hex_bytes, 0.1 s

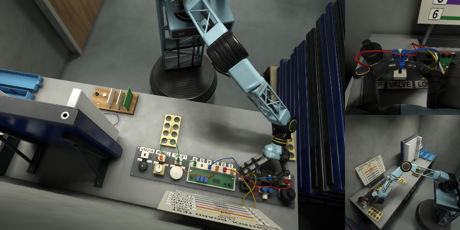R 436 1057 81, -20 49 -85, -97 0 23, 7, tips 0 -18 157, 30 124 157, 0 13 159, -30 127 155. Base. Camera 1140, -3 93 37, 100 3 0

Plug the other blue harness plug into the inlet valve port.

7DD7FC7F67F582B807FFF800800800800800800800800800800800800800800800
